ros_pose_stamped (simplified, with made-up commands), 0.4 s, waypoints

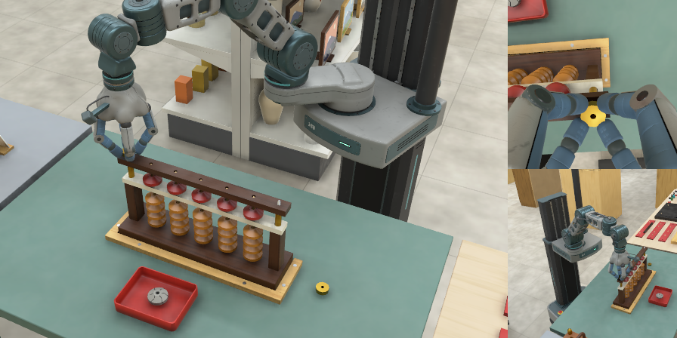R 664 -119 226, 0 0 -100, -50 -87 0, 22, tips 0 -20 157, 21 0 157, 0 21 155, -19 0 157. Base. Camera 1262 828 1044, -56 -54 -62, -70 71 1
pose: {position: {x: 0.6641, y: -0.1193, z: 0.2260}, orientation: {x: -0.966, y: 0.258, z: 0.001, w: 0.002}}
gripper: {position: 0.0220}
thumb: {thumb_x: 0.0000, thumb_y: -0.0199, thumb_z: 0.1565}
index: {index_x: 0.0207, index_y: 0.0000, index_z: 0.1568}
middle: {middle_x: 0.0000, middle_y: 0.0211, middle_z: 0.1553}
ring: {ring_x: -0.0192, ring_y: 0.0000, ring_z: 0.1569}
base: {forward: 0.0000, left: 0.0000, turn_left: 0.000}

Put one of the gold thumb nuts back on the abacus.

pose: {position: {x: 0.6645, y: -0.1194, z: 0.2257}, orientation: {x: -0.762, y: 0.648, z: 0.001, w: 0.002}}
gripper: {position: 0.0069}
thumb: {thumb_x: 0.0000, thumb_y: -0.0151, thumb_z: 0.1546}
index: {index_x: 0.0088, index_y: -0.0020, index_z: 0.1510}
middle: {middle_x: 0.0000, middle_y: 0.0170, middle_z: 0.1533}
ring: {ring_x: -0.0071, ring_y: -0.0020, ring_z: 0.1508}
